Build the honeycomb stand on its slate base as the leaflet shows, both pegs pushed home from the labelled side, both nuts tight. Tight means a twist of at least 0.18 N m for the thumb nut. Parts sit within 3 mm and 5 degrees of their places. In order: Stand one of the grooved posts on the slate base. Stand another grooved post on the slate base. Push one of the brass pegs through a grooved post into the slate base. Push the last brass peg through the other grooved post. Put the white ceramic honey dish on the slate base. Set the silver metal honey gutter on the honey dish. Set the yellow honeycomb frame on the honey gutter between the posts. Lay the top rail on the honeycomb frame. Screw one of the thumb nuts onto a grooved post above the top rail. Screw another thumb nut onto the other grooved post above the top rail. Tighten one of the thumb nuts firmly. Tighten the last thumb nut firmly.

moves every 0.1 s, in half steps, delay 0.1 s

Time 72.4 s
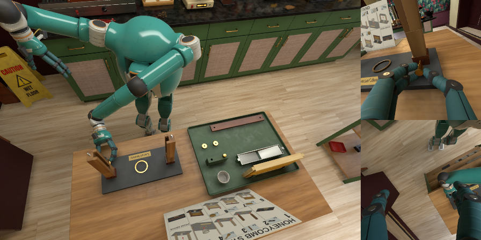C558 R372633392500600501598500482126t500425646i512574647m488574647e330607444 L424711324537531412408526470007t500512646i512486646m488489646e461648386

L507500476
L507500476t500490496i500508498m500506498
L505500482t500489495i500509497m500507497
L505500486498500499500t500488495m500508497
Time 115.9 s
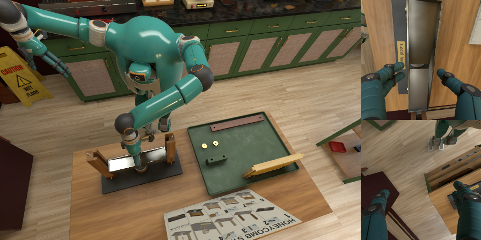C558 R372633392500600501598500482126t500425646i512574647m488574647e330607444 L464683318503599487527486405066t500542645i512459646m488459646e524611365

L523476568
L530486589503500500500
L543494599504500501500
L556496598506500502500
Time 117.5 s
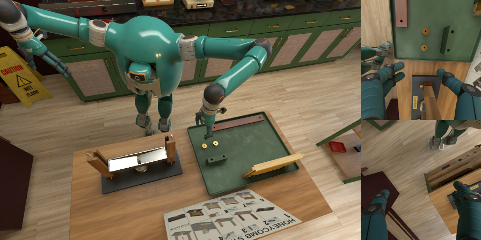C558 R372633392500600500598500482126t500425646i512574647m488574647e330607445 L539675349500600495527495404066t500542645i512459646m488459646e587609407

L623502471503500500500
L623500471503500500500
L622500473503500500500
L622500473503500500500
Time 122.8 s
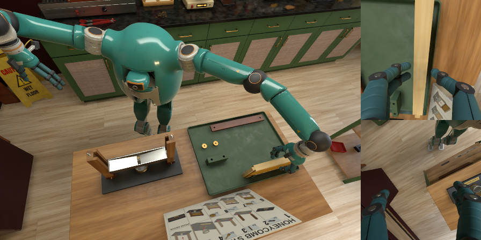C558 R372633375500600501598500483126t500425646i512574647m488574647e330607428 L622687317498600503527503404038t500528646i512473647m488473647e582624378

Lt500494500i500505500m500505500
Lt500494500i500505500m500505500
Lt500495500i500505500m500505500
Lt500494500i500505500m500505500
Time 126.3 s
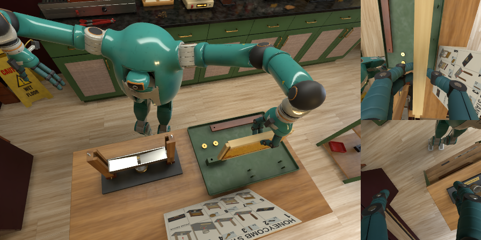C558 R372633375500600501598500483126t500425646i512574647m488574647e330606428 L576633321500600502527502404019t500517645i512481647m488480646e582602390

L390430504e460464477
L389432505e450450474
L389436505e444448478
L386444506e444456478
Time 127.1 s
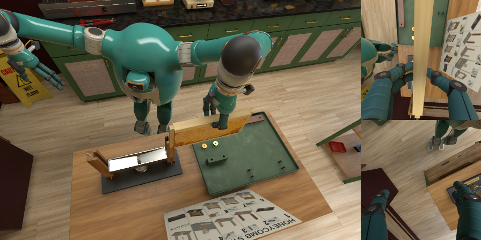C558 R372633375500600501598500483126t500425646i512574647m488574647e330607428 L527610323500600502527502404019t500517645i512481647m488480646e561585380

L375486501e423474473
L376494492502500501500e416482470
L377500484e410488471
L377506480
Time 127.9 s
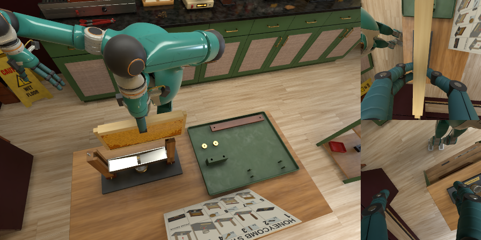C558 R372633375500600501598500483126t500425646i512574647m488574647e330606428 L474611318499600503527504404019t500517645i512481647m488480646e523580367

L457502492
L481498496
hold
hold
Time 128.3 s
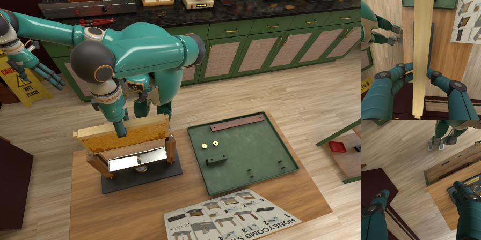C558 R372633375500600501598500483126t500425646i512574647m488574647e330606428 L463613316499600503527503404019t500517645i512481647m488480646e511583365

hold
hold
hold
L502500501499500504500
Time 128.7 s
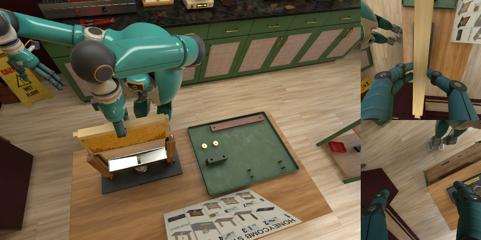C558 R372633375500600501598500483126t500425646i512574647m488574647e330606428 L463613316499600503527503404019t500517645i512481647m488480646e511583365

L503508502498500506500
L506514502499500509500
L505516503499500509500
L503516502
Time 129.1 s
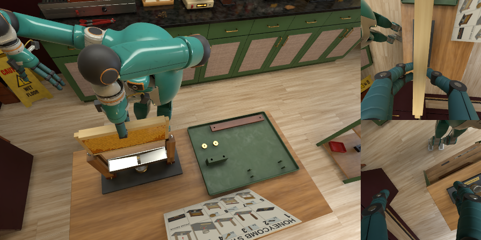C558 R372633375500600501598500483126t500425646i512574647m488574647e330606428 L464615316495600502527503404019t500517645i512481647m488480646e517583365

L500514503
L503508502
L507504505
L509502504
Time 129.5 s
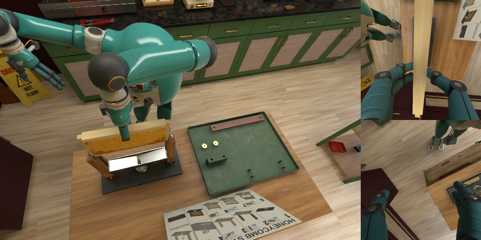C558 R372633375500600501598500483126t500425646i512574647m488574647e330606428 L464619316493600502527504404019t500517645i512481647m488480646e521583364

L509500504
L506500502501500498500
L499502502501500496500
L493504500502500494500
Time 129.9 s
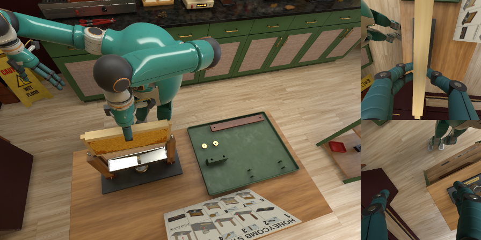C558 R372633375500600501598500483126t500425646i512574647m488574647e330606428 L466620317493600502527504404019t500517645i512480647m488480646e523584364

L490506498503500492500
L490512498502500494500
L491516499
L494512501
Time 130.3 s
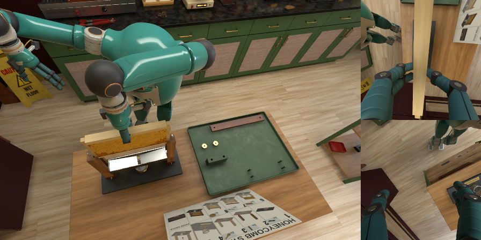C558 R372633375500600501598500483126t500425646i512574647m488574647e330606428 L464623316498600504527504404019t500517645i512481647m488480646e519585363

L497508500
hold
Li500528487
hold
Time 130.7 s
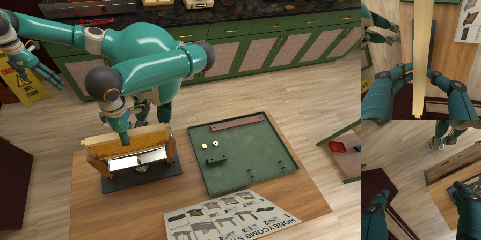C558 R372633375500600501598500483126t500425646i512574647m488574647e330606428 L463626316498600504527504404019t500517645i512481647m488480646e519586363

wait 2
L499506502
L499520502
L502540501
L502552501e517510493
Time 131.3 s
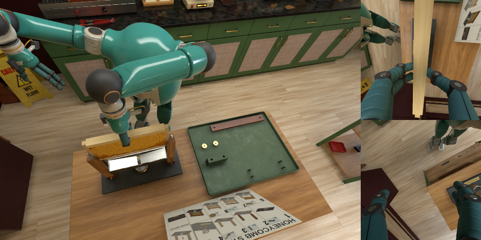C558 R372633375500600501598500483126t500425646i512574647m488574647e330606428 L463629316498600504527504404019t500517645i512481647m488480646e520586362

L500562500e516514491
L499560502e515518489
L499554502e513514492
L500548500
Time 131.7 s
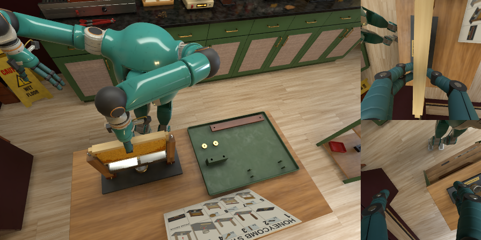C558 R372633375500600500598500483126t500425646i512574647m488574647e330606428 L463642316498600503527504404019t500517645i512481647m488480646e524590360

L500534500
L500522503
L500512503
L500504500
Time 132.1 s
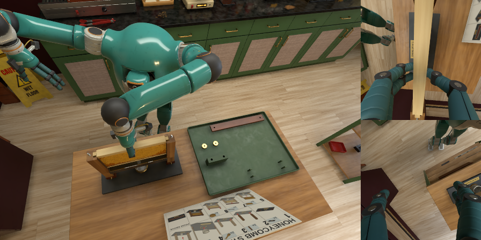C558 R372633375500600501598500483126t500425646i512574647m488574647e330606428 L463651317498600504527504404019t500517645i512481647m488480646e526592359

hold
hold
L499502502t500477488i500522491m500521492
Lt500492497i500508498m500507498
Lt500501500i500499500m500499500
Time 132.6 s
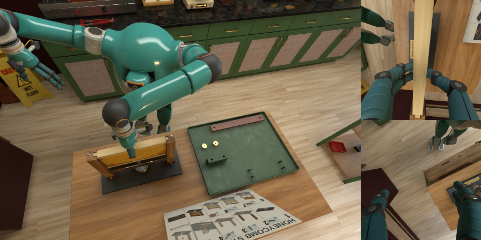C558 R372633375500600501598500483126t500425646i512574647m488574647e330606428 L463653316498600503527504404019t500517645i512481647m488480646e526593358

Lt500502500i500498500m500498500
Lt500502500i500497500m500497500
Lt500503500i500496500m500496500
Lt500513500i500489500m500489500
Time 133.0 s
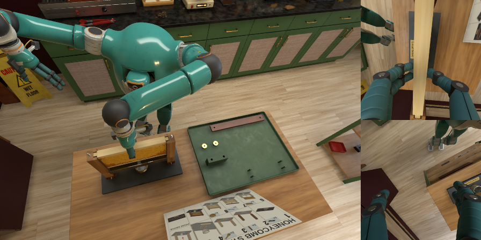C558 R372633375500600501598500483126t500425646i512574647m488574647e330606428 L463653317498600504527504404026t500521646i512478647m488478647e526593358

Lt500512500i500492500m500492500
Lt500508500
hold
hold
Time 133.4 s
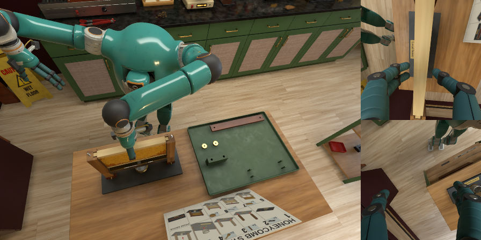C558 R372633375500600501598500483126t500425646i512574647m488574647e330606428 L463653317498600504527504404045t500532646i512469647m488469647e526593358

L500492500
L502482501
L507470505
L516464509
L535462520
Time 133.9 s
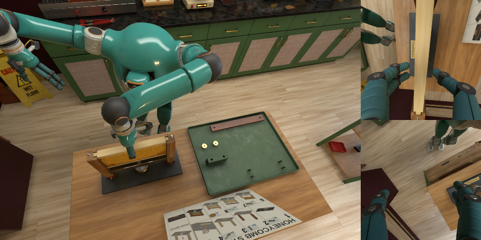C558 R372633375500600501598500483126t500425646i512574647m488574647e330606428 L464649317498600504527504404045t500532646i512469647m488469647e526592359

L556464532
L580468546
L597474556
L607476560503500500500e604490553
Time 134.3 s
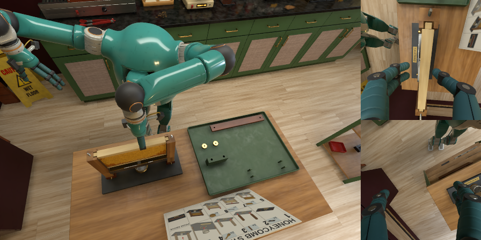C558 R372633375501600501598500483126t500425646i512574647m488574647e330606428 L475642323498600503527504404045t500532646i512469647m488469647e538588364

L608480561e601500558
L607488560e597508563
L607496556e595520564
L607518550
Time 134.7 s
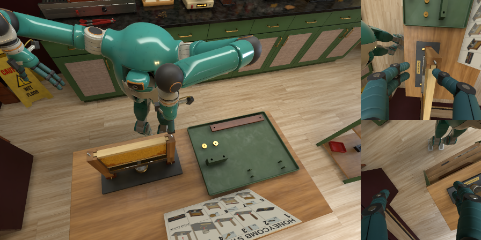C558 R372633375501600500598500483126t500425646i512574647m488574647e330606428 L498637336498600503527504404045t500532646i512469647m488469647e561587377

L603536541503500500500
L601552534
L600566528
L598572527
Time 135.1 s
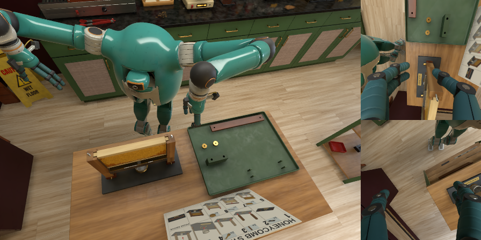C558 R372633375501600501598500483126t500425646i512574647m488574647e330606428 L521644345498600504527505404045t500532646i512469647m488469647e579597390

L597572529503500500500
L597574532
L595574535
L591574541e535560583
